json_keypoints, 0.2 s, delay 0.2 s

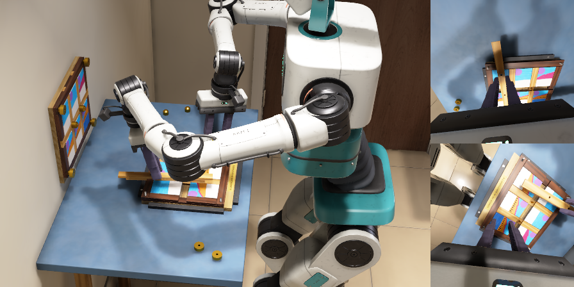R 317 -62 73, 11 4 -99, 92 38 12, 36. L 457 76 73, -22 -2 -98, 10 -100 0, 19. Base. Camera 174 1424 1207, 8 -79 -60, -99 -11 1
{"right": {"points": [303.8, -66.9, 192.3, 291.4, -72.5, 69.9, 342.6, -51.3, 76.4]}, "left": {"points": [482.7, 78.2, 190.5, 458.4, 56.7, 73.4, 454.7, 95.1, 73.4]}, "base": [0.0, 0.0, 0.000]}

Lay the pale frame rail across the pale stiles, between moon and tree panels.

{"right": {"points": [356.2, -171.6, 192.3, 344.4, -186.8, 70.6, 380.3, -144.3, 74.6]}, "left": {"points": [435.7, 22.6, 190.1, 404.9, 25.5, 73.2, 420.6, 49.8, 73.3]}, "base": [0.0, 0.1, 0.000]}
